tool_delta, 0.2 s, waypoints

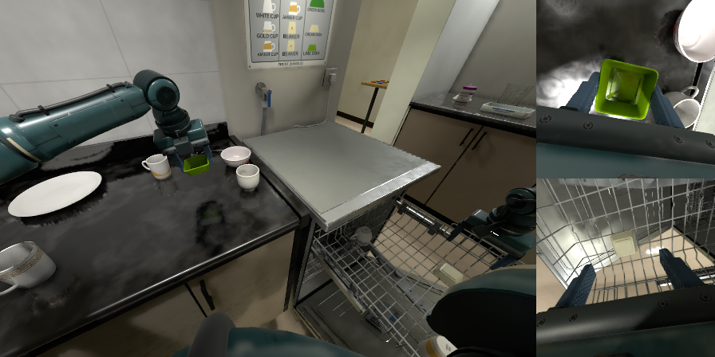R 599 485 292, 7 100 4, -47 0 88, 91. L -202 271 432, 5 96 28, 93 -14 34, 67. Base. Head -14 37. Camera 1225, 0 60 80, 100 0 0

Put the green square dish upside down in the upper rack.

R526512449498518502500 L489510480489499498494 B500500500 E501500
